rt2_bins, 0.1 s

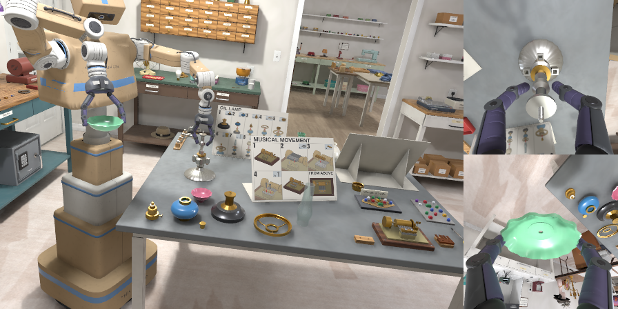R 425 -348 390, 38 -19 -90, 45 90 -1, 113, tips 0 -65 147, 0 65 147. L 484 211 180, 0 0 -100, -98 -22 0, 36, tips 0 26 146, 0 -26 147. Base. Camera 1321 -1200 766, -40 84 -36, 88 46 10

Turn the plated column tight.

0 128 128 128 128 128 128 57 128 128 128 128 128 128 128 128 128 128 128 127 199 128 129 128 128 126 127 128 128 128
